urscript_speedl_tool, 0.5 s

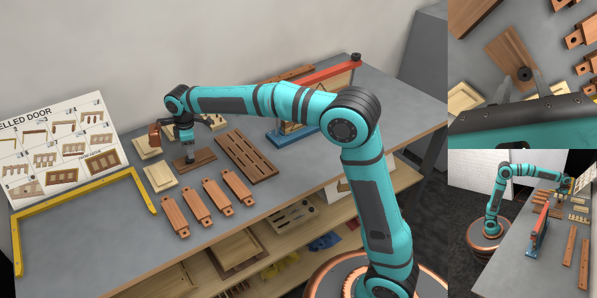R -194 851 970, 1 100 0, 15 0 -99, 44. Base. Camera 915, -5 66 75, 100 8 0

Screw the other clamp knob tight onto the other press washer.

speedl(in_tool([-0.006, 0.004, 0.010, 0.00, 0.01, -0.04]), a=5)
rq_move(153)
set_base([0.000, 0.000, 0.000])
